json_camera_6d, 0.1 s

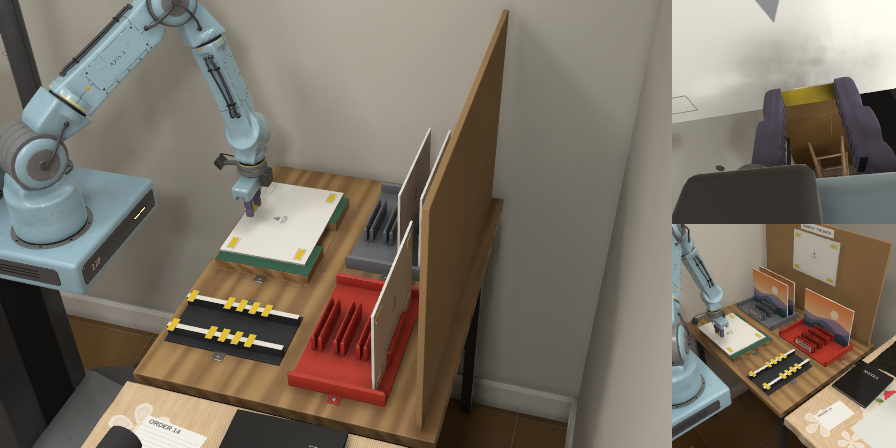R -187 -51 1936, 4 80 60, -31 58 -75, 33. Base. Camera 1181, -4 -80 -60
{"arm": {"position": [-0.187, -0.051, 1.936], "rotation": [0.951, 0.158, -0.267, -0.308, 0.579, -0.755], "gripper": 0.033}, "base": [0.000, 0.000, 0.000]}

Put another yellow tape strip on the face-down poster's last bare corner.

{"arm": {"position": [-0.174, -0.083, 1.977], "rotation": [0.951, 0.156, -0.267, -0.307, 0.581, -0.754], "gripper": 0.030}, "base": [0.000, 0.000, 0.000]}
